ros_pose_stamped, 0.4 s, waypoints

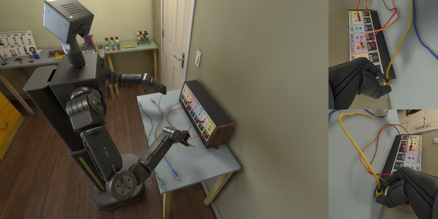R 510 -253 121, 49 -35 -80, 40 90 -14, 2, tips 11 29 105, 14 49 106, 5 38 53, -9 35 47, -18 35 43. L 526 259 113, 53 40 -75, -56 83 5, 3, tips 13 -29 105, 14 -50 106, 5 -38 53, -9 -35 47, -18 -35 43. Base. Camera 238 -688 851, 21 70 -68, 96 -28 1
right_pose: {position: {x: 0.5096, y: -0.2533, z: 0.1212}, orientation: {x: 0.175, y: 0.932, z: -0.132, w: 0.289}}
right_gripper: {position: 0.0023}
right_thumb: {thumb_x: 0.0106, thumb_y: 0.0285, thumb_z: 0.1049}
right_index: {index_x: 0.0144, index_y: 0.0493, index_z: 0.1057}
right_middle: {middle_x: 0.0052, middle_y: 0.0377, middle_z: 0.0528}
right_ring: {ring_x: -0.0086, ring_y: 0.0350, ring_z: 0.0473}
right_little: {little_x: -0.0181, little_y: 0.0348, little_z: 0.0430}
left_pose: {position: {x: 0.5262, y: 0.2592, z: 0.1134}, orientation: {x: -0.266, y: 0.897, z: 0.124, w: 0.331}}
left_gripper: {position: 0.0025}
left_thumb: {thumb_x: 0.0130, thumb_y: -0.0289, thumb_z: 0.1046}
left_index: {index_x: 0.0136, index_y: -0.0502, index_z: 0.1057}
left_middle: {middle_x: 0.0054, middle_y: -0.0379, middle_z: 0.0531}
left_ring: {ring_x: -0.0087, ring_y: -0.0352, ring_z: 0.0470}
left_little: {little_x: -0.0183, little_y: -0.0349, little_z: 0.0428}
base: {forward: 0.0000, left: 0.0000, turn_left: 0.000}

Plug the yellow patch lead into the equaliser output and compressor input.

right_pose: {position: {x: 0.5535, y: -0.2259, z: 0.1457}, orientation: {x: 0.025, y: 0.951, z: -0.022, w: 0.308}}
right_gripper: {position: 0.0000}
right_thumb: {thumb_x: 0.0146, thumb_y: 0.0453, thumb_z: 0.0990}
right_index: {index_x: 0.0153, index_y: 0.0340, index_z: 0.1000}
right_middle: {middle_x: 0.0052, middle_y: 0.0377, middle_z: 0.0527}
right_ring: {ring_x: -0.0083, ring_y: 0.0348, ring_z: 0.0475}
right_little: {little_x: -0.0178, little_y: 0.0347, little_z: 0.0429}
left_pose: {position: {x: 0.5605, y: 0.2276, z: 0.1402}, orientation: {x: -0.060, y: 0.945, z: 0.022, w: 0.321}}
left_gripper: {position: 0.0000}
left_thumb: {thumb_x: 0.0151, thumb_y: -0.0429, thumb_z: 0.1003}
left_index: {index_x: 0.0156, index_y: -0.0362, index_z: 0.1007}
left_middle: {middle_x: 0.0053, middle_y: -0.0373, middle_z: 0.0537}
left_ring: {ring_x: -0.0088, ring_y: -0.0354, ring_z: 0.0468}
left_little: {little_x: -0.0178, little_y: -0.0344, little_z: 0.0432}
